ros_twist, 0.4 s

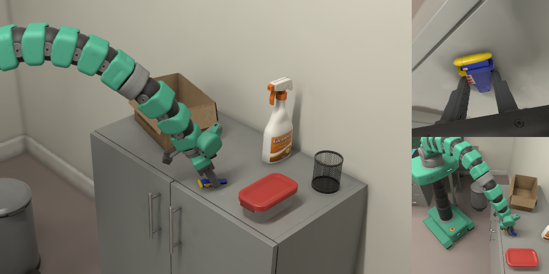R 819 50 16, 44 13 -89, -27 96 0, 32. Camera 805 -1590 1108, -1 87 -50, 100 2 2

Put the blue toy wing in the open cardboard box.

twist: {linear: {x: 0.001, y: -0.001, z: 0.166}, angular: {x: 0.00, y: 0.00, z: 0.00}}
gripper: {position: 0.027}
